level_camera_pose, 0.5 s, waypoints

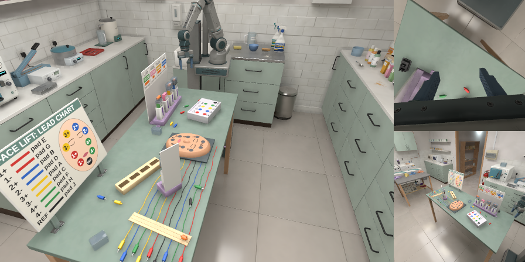R -86 640 1738, 5 99 -13, 92 0 40, 72. Base. Camera 831, -1 58 81, 100 1 0
R478660684505599487592500540072 B500500500

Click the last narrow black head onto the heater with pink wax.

B461499524
